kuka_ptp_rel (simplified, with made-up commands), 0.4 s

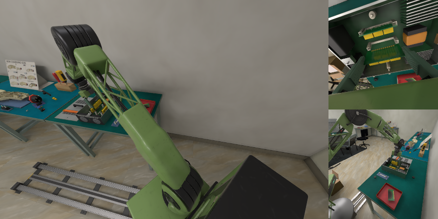R joints -10 46 82 -6 62 153, 933 132 110, -14 -13 -98, 65 -76 0, 99. Torso joints 566. Camera 5 142 693, 57 -47 -67, -63 -78 0

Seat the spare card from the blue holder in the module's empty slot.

PTP_REL {A1 0.00, A2 0.30, A3 0.13, A4 -0.02, A5 -0.41, A6 0.05}
GRIP(90.7)
